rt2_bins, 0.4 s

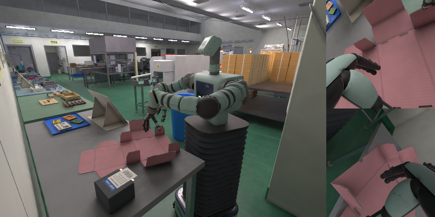R 352 -116 145, 26 -16 -95, -1 99 -17, 81, tips 13 -12 102, 18 88 104, 3 90 106. L 465 68 152, -16 27 -95, -48 82 31, 81, tips 13 11 103, 18 -89 104, 3 -90 106. Base. Camera 701 859 545, -34 -89 -31, -93 36 -1

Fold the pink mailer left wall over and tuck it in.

0 125 128 113 128 128 128 58 128 140 130 128 118 129 128 117 128 101 103 101 162 151 180 0 128 138 122 128 117 121 128 118 121 128 128 128
